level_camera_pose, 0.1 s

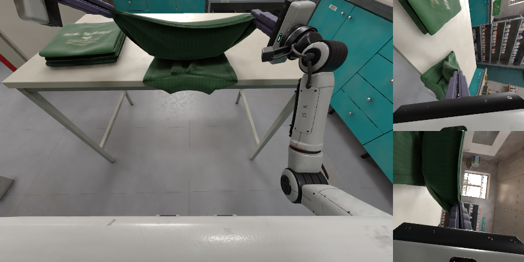R 182 154 541, -31 0 95, 1 -100 0, 3. L -232 123 470, 44 51 74, 13 -85 51, 3. Base. Head 0 55. Camera 1124, 0 82 57, 100 0 0
R545539385469500595501400500003 L442531367544551574513415551003 B500500500 E500500

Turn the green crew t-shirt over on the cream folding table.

R544536386470513595497401513000 L442530370539555574514417555006
